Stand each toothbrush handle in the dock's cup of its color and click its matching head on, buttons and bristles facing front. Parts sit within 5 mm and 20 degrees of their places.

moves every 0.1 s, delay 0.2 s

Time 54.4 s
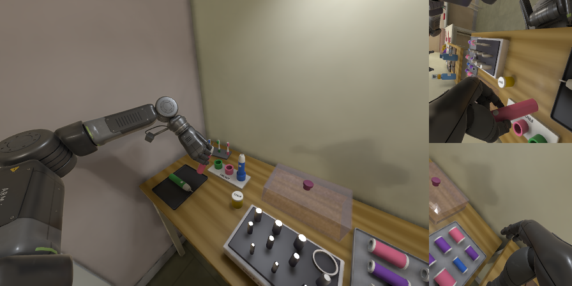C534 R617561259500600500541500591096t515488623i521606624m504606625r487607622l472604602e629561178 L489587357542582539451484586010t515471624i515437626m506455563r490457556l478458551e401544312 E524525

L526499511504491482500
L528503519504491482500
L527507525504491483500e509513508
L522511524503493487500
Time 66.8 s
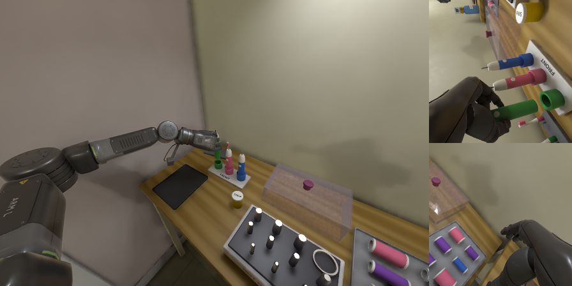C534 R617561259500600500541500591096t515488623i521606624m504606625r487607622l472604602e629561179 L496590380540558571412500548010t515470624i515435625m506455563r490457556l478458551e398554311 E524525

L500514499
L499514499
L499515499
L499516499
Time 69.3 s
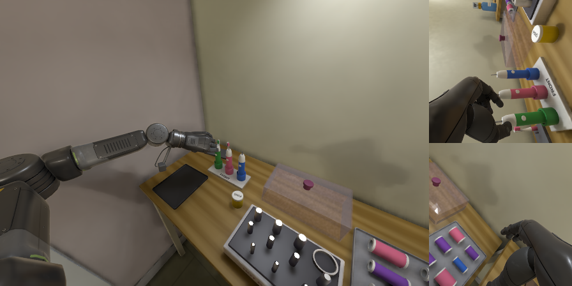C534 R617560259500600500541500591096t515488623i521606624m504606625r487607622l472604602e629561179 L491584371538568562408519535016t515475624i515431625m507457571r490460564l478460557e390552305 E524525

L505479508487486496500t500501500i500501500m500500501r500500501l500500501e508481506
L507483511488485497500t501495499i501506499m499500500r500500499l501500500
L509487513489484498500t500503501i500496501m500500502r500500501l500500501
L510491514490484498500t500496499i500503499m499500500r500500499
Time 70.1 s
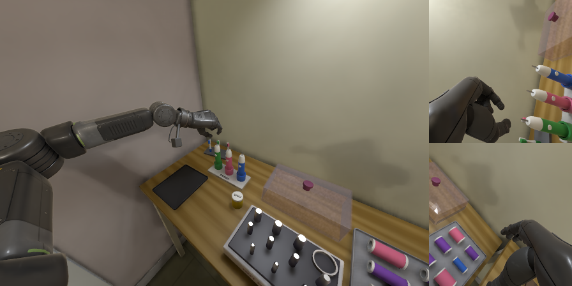C534 R617561259500600500541500591096t515488623i521606624m504606625r487607622l472604602e628561178 L496573379523584550406532489008t515470623i516437624m506457574r490460565l478461559e399540310 E524525

L511498518492482498500
L511498517493482499500e525487509
L510499516493482499500e523495510
L509500515493482498500e524496510
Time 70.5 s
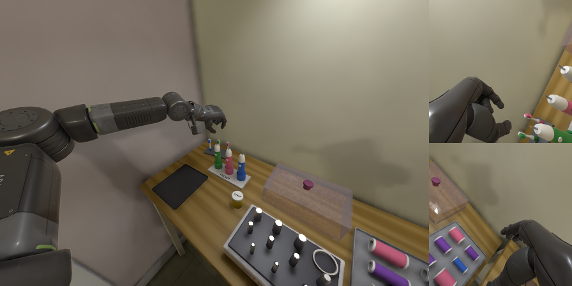C534 R617561258500600500541500591096t515488623i521606624m504606625r487607622l472604602e628561179 L501572388512590543414531459012t515473624i515434625m506457574r490460566l478461559e412529314 E524525

L508502514493482498500e526492508
L508502513493482498500
L507503512494482498500
L506504511494481498500
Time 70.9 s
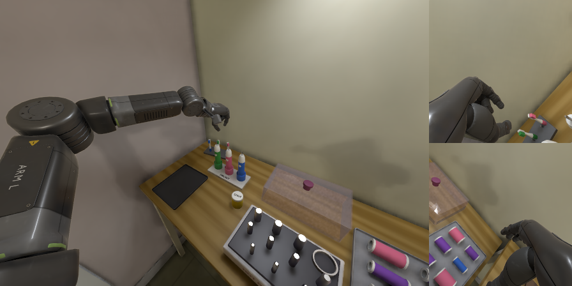C534 R617561258500600500541500591096t515488623i521606624m504606625r487607622l472604602e628561178 L505573394503594535429527435012t515473624i515434625m506457574r490460566l478461559e422527318 E524525

L505505510494481498500
L505506510495482498500
L505508509495482498500
L504508508495482498500e527499504
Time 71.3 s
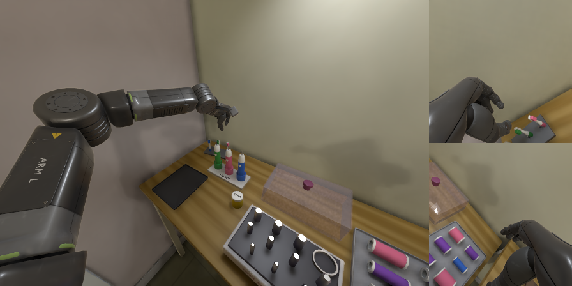C534 R617561258500600500541500591096t515488623i521606624m504606625r487607622l472604602e628561178 L508575398498596526449522417012t515473624i515434625m506457574r490460566l478461559e432526320 E524525

L504508507495482498500e527500503
L503510506495481497500
L502512506495481497500e523513507
L501512505495482497500
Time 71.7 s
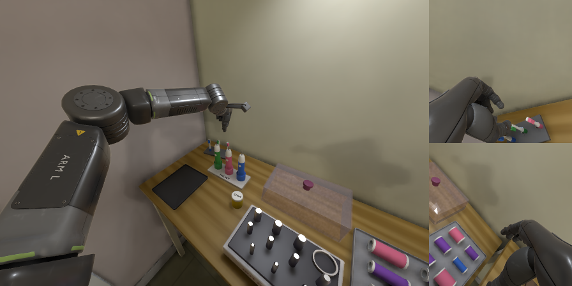C534 R617561258500600500541500591096t515488623i521606624m504606625r487607622l472604602e628561178 L509578401495598519470517406012t515473624i515434625m506457574r490460566l478461559e441526321 E524525

L501514504495482497500
L500515503495482497500
L500517502495482497500
L499518501495481497500
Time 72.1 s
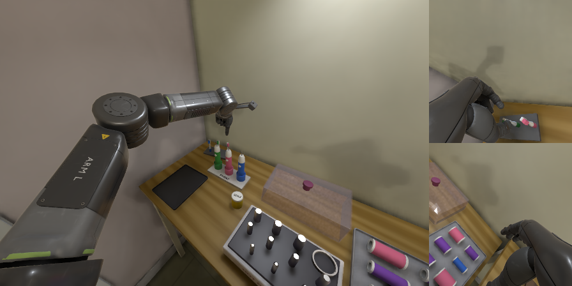C534 R617561259500600500541500591096t515488623i521606624m504606625r487607622l472604602e628561178 L511585404496599510497510401012t515473624i515434625m506457574r490460566l478461559e450531324 E524525

L499518501496481497500
L498518501496483497500
L499511500498489498500
L499503499
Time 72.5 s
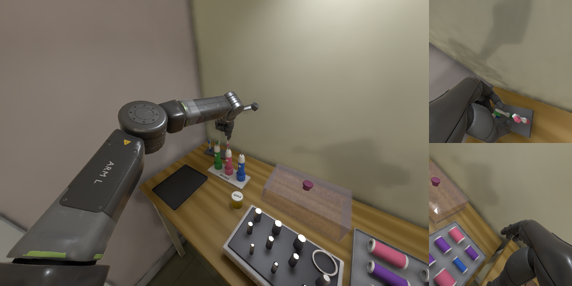C534 R617561259500600500541500591096t515488623i521606624m504606625r487607622l472604602e628561178 L511592404499600502524503403012t515473624i515434625m506457574r490460566l478461559e459536325 E524525

hold
hold
hold
hold
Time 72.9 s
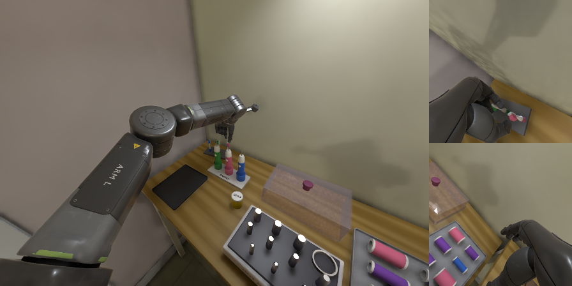C534 R617561259500600500541500591096t515488623i521606624m504606625r487607622l472604602e628561178 L511595404500600501534500406012t515473624i515434625m506457574r490460566l478461559e462539325 E524525

L498499500
hold
L498499500
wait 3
L499508499
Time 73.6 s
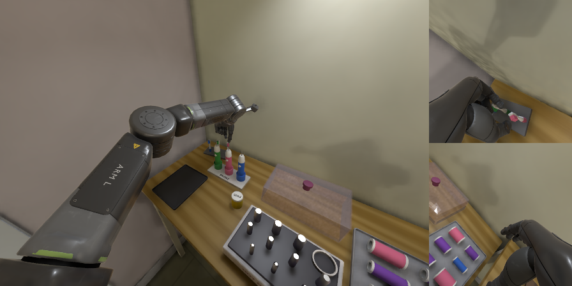C534 R617561259500600500541500591096t515488623i521606624m504606625r487607622l472604602e628561178 L511595404500600501534500406012t515473624i515434625m506457574r490460566l478461559e462539325 E524525

L499518499t500496500i500503500
L499522499t500494500i500505500
L499519499
L499510499500499500500t500495500i501505500e505503500
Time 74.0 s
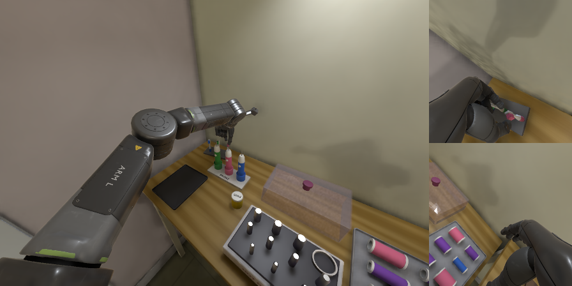C534 R617561259500600500541500591096t515488623i521606624m504606625r487607622l472604602e628561178 L511600404500600501534500406010t515471624i515435625m506457574r490460566l478461559e462541325 E524525

Lt500496500i501505500
L499498500500500500500t500496500i501505500
Lt500494498i500506498m500500499r500500499
Lt501487495i501512495m500500497r500500497l501500498
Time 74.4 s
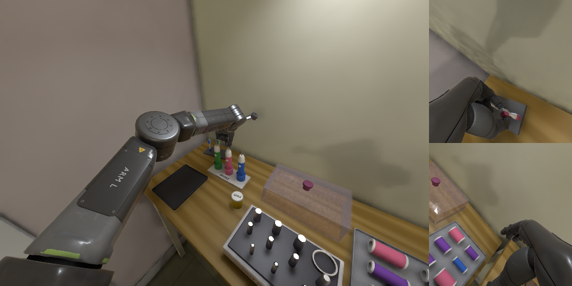C534 R617561259500600500541500591096t515488623i521606624m504606625r487607622l472604602e628561178 L511604404500600500534500406003t515466625i516440626m506457574r490460566l478461559e463542325 E524525

Lt502481492i503518492
L499499499t502482493i503517493m500500497r500500497l501500497
Lm500500497r500500497
Li503517494m500500497l501500498
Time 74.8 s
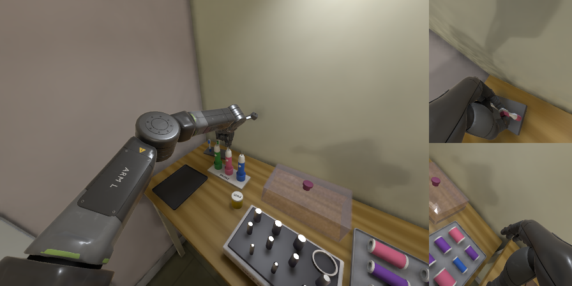C534 R617561259500600500541500591096t515488623i521606624m504606625r487607622l472604602e628561178 L511604404500600500534500406001t515465624i516441625m506456572r490460564l479461558e463543325 E524525

Lm500500497r500500497l500500498
L499496500
L499485500500501500500i503518493m500500497r500499497l500500498
L499471499500504500500
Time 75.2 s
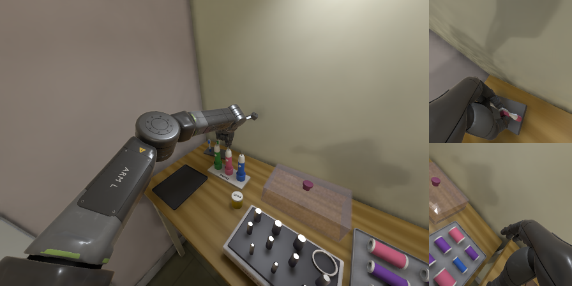C534 R617561259500600500541500591096t515488623i521606624m504606625r487607622l472604602e628561178 L511604404500600500534500406001t515464624i516441625m506456568r490460561l479461555e463543325 E524525

L498460499500509499500t502483494m500500497r500499497l500499498
L498456499500515499500
L498454499501518500500m500500497r500499498l500499498
L499454499501518500500e486479495
